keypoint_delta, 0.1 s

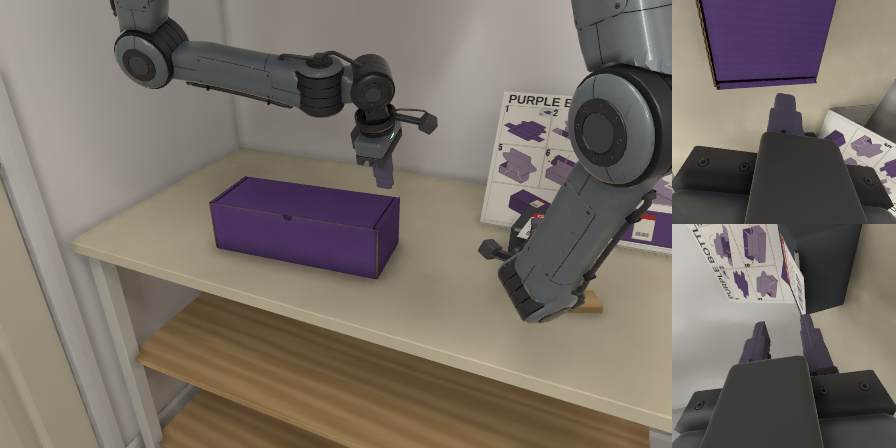R 338 458 787, 25 13 96, -8 99 -12, 36. L 78 388 886, 15 94 30, 43 -34 84, 0. Base. Camera 567, -2 47 88, 100 3 0

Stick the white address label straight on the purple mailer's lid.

R501501500499499501500499501 L500500500501500500501500500 B500500500
